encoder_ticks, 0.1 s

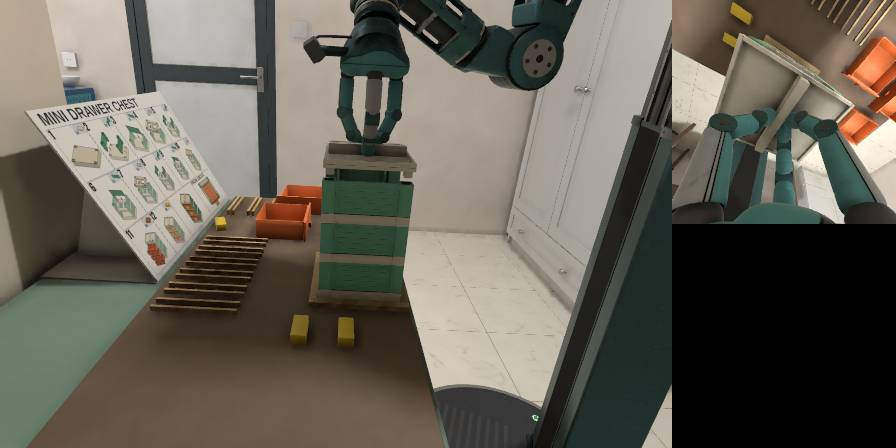R joints -30 5 116 42 -108 116, 320 221 239, 1 0 -100, 38 -93 0, 5, tips 0 -19 151, 5 3 152, -5 3 151. Torso joints 837. Base. Camera 138 769 345, 35 -86 -38, -92 -40 5
1704,2105,3369,2527,815,3372,5,0,-19,151,5,3,152,-5,3,151,837,0,0,2048

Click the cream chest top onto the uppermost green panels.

1705,2105,3369,2528,816,3373,23,0,5,138,-25,-14,125,23,-13,125,837,0,0,2048
